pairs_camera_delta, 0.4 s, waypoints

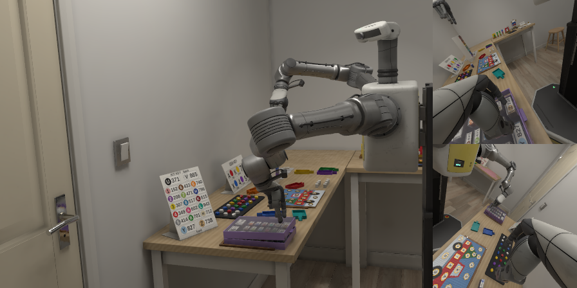R 290 -102 2211, 5 99 15, -44 16 -89, 29, tips 13 19 134, 16 82 136, 7 47 80, -11 43 71. L 225 247 1688, 25 96 7, -32 16 -94, 24, tips 14 -23 134, 17 -79 135, 7 -47 80, -11 -43 71. Base. Camera 609, -6 -99 -16

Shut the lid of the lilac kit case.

R: position x=+0 y=+0 z=+0 thumb thumb_x=+0 thumb_y=+0 thumb_z=+0 index index_x=+0 index_y=+0 index_z=+0 middle middle_x=+0 middle_y=+0 middle_z=+0 ring ring_x=+0 ring_y=+0 ring_z=+0 | L: position x=+7 y=+29 z=+2 rotation rx=+0.1 ry=-0.1 rz=+0.2 grip=+1 thumb thumb_x=+0 thumb_y=+0 thumb_z=+0 index index_x=+0 index_y=+1 index_z=+0 middle middle_x=+0 middle_y=+0 middle_z=+0 ring ring_x=+0 ring_y=+0 ring_z=+0 | base forward=+0 left=+0 turn_left=+0.0
